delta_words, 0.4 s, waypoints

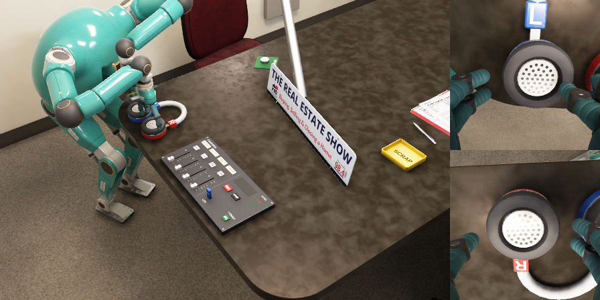R -338 1159 1496, 1 100 -1, -55 1 83, 103, tips 0 -61 146, 12 59 146, -12 60 146. L -415 1154 1615, -1 100 0, 54 1 -84, 76, tips 0 47 146, 12 -46 146, -12 -46 146. Base. Camera 1215, -3 66 75, 100 5 0

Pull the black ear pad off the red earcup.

R down 20 close 13t500504499i500490500m500490500 L left 2 down 22 away 2 tipaway 0 open 1t500501500i500500500m500500500 B500500500
